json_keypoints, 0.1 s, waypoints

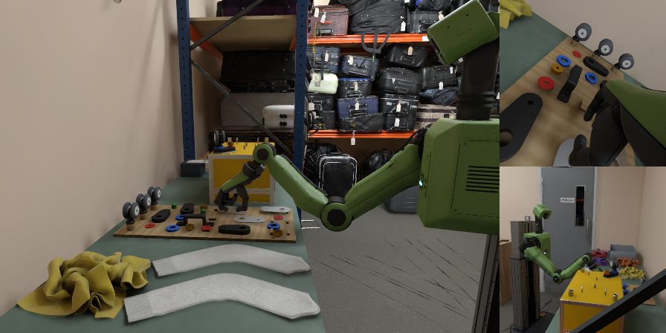R 655 -86 38, -1 3 -100, 99 16 0, 14, tips 18 26 107, 17 67 108, 7 44 74, -10 40 66. Base. Camera 291 800 391, 32 -93 -20, -95 -32 0
{"arm": {"points": [655.6, -89.6, 157.9, 638.1, -88.8, 38.0, 671.7, -83.3, 37.9], "thumb": [17.5, 26.5, 106.7], "index": [17.1, 67.4, 107.9], "middle": [6.6, 43.6, 74.3], "ring": [-9.9, 40.3, 65.9]}, "base": [0.0, 0.0, 0.000]}

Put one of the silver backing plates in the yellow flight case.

{"arm": {"points": [651.4, -100.7, 145.2, 633.5, -97.6, 25.3, 668.1, -92.2, 25.4], "thumb": [17.5, 26.8, 106.7], "index": [17.1, 67.3, 107.9], "middle": [6.6, 43.6, 74.5], "ring": [-9.9, 40.5, 65.7]}}
